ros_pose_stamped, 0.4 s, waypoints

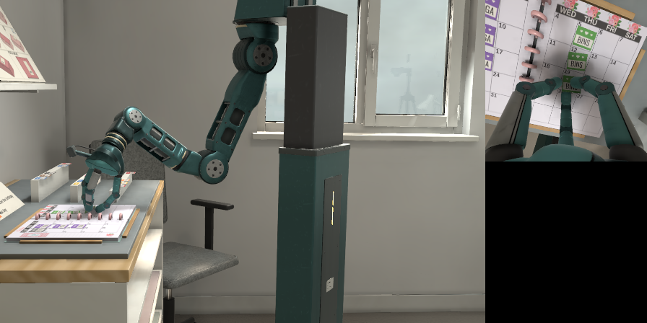R 310 414 903, 23 21 -95, 40 -91 -10, 18, tips 0 -17 153, 15 9 152, -15 9 153. Base. Camera -799 1478 1205, 52 -84 -12, -85 -53 2
pose: {position: {x: 0.3095, y: 0.4140, z: 0.9031}, orientation: {x: -0.968, y: -0.198, z: -0.133, w: 0.081}}
gripper: {position: 0.0176}
thumb: {thumb_x: 0.0000, thumb_y: -0.0172, thumb_z: 0.1526}
index: {index_x: 0.0148, index_y: 0.0085, index_z: 0.1524}
middle: {middle_x: -0.0148, middle_y: 0.0085, middle_z: 0.1528}
base: {forward: 0.0000, left: 0.0000, turn_left: 0.000}

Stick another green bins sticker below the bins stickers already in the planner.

pose: {position: {x: 0.3110, y: 0.4159, z: 0.9009}, orientation: {x: -0.980, y: -0.198, z: -0.032, w: 0.017}}
gripper: {position: 0.0227}
thumb: {thumb_x: 0.0000, thumb_y: -0.0202, thumb_z: 0.1526}
index: {index_x: 0.0178, index_y: 0.0100, index_z: 0.1524}
middle: {middle_x: -0.0177, middle_y: 0.0103, middle_z: 0.1525}
base: {forward: 0.0001, left: 0.0000, turn_left: 0.000}
